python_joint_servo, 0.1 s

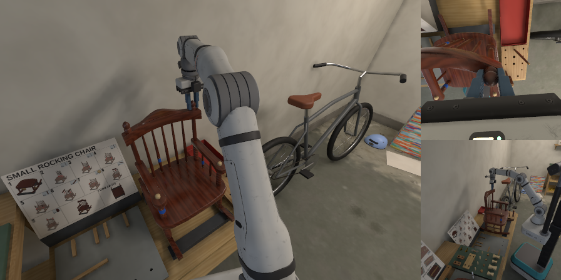R joints -6 37 57 0 86 -18, 699 65 520, 0 1 -100, 40 -92 -1, 23. Torso joints 485. Base. Camera 7 133 907, 75 -16 -64, -20 -98 0
arm.servo_j([-0.099, 0.644, 0.999, 0.007, 1.498, -0.311])
arm.gripper.move(0.023)
torso.move(0.485)
base.move(0.000, 0.000, 0.000)

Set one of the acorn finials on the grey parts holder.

arm.servo_j([-0.078, 0.656, 0.982, 0.032, 1.507, -0.333])
arm.gripper.move(0.000)
